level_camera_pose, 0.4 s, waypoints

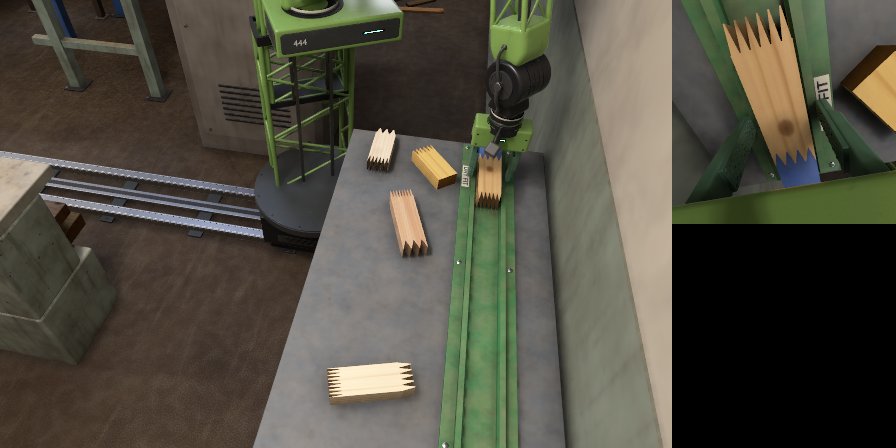R 330 766 831, 0 100 0, -98 0 21, 70. Base. Camera 793, -1 74 67, 100 1 0
R582691458500600500402500521070 B500500500

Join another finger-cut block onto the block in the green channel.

R581684459500600500402500521070
